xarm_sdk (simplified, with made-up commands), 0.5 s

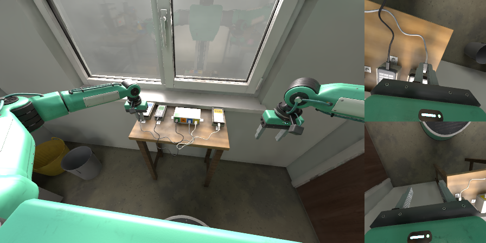R 500 -293 904, 0 -1 -100, 0 100 -1, 70. L 643 325 784, 1 0 -100, -10 99 0, 11. Base. Head 7 46. Camera 135 10 1328, 69 9 -72, 13 -99 0
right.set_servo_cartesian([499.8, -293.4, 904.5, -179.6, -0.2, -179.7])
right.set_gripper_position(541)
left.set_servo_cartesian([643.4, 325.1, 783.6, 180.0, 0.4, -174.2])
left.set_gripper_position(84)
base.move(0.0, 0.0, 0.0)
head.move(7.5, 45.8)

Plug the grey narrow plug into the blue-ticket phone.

right.set_servo_cartesian([499.6, -293.4, 904.4, -179.7, -0.2, -179.7])
left.set_servo_cartesian([650.8, 323.4, 785.7, 180.0, 0.3, -180.2])
left.set_gripper_position(0)
